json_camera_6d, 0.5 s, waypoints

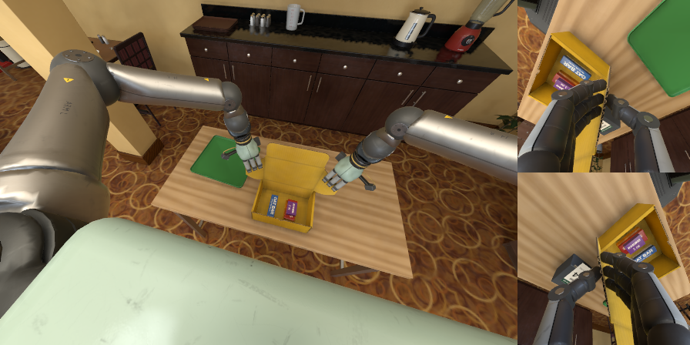R 284 38 668, -19 49 85, -77 46 -44, 0, tips 0 -11 145, 23 4 146, 0 5 146, -23 7 147. L -23 -28 716, 19 58 79, -35 -71 61, 0, tips 0 10 144, 23 -5 145, 0 -6 146, -23 -8 147. Base. Head 16 56. Camera 803, 0 -55 -83
{"right": {"position": [0.284, 0.038, 0.668], "rotation": [0.604, 0.739, -0.297, -0.775, 0.458, -0.435], "gripper": 0.000, "thumb": [0.000, -0.011, 0.145], "index": [0.023, 0.004, 0.146], "middle": [0.000, 0.005, 0.146], "ring": [-0.023, 0.007, 0.147]}, "left": {"position": [-0.023, -0.028, 0.716], "rotation": [-0.917, 0.393, -0.062, -0.348, -0.715, 0.607], "gripper": 0.000, "thumb": [0.000, 0.010, 0.144], "index": [0.023, -0.005, 0.145], "middle": [0.000, -0.006, 0.146], "ring": [-0.023, -0.008, 0.147]}, "base": [0.000, 0.000, 0.000], "head": [0.271, 0.979]}

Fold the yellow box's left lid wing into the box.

{"right": {"position": [0.254, 0.051, 0.662], "rotation": [0.011, 0.925, -0.380, -0.969, -0.084, -0.232], "gripper": 0.000, "thumb": [0.000, 0.001, 0.139], "index": [0.023, 0.000, 0.145], "middle": [0.000, 0.000, 0.144], "ring": [-0.023, -0.002, 0.143]}, "left": {"position": [-0.003, -0.003, 0.699], "rotation": [-0.511, 0.806, -0.300, -0.801, -0.320, 0.507], "gripper": 0.000, "thumb": [0.000, 0.001, 0.140], "index": [0.023, -0.003, 0.144], "middle": [0.000, -0.002, 0.144], "ring": [-0.023, 0.000, 0.143]}, "base": [0.000, 0.000, 0.000], "head": [0.270, 0.979]}
